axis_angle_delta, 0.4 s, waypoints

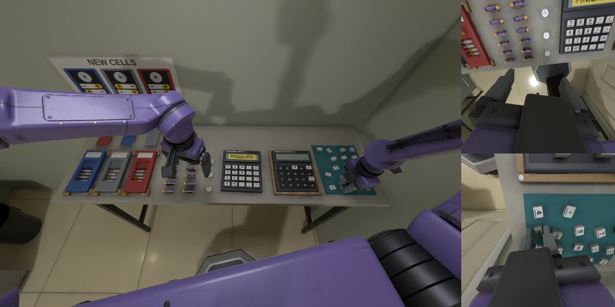R 307 -489 20, 0 0 -100, 100 -3 0, 23. L 408 44 182, 0 0 -100, -50 -87 0, 94. Base. Camera 120 -15 649, 55 -12 -83, -21 -98 0

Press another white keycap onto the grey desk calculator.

right position: 0.0 0.0 0.1; rotation: -0.29 -0.06 -0.95 0.3; gripper: 0.0
left position: 0.1 -0.1 0.0; rotation: 0.06 0.25 0.97 0.5
base: 0.0 0.0 0.0
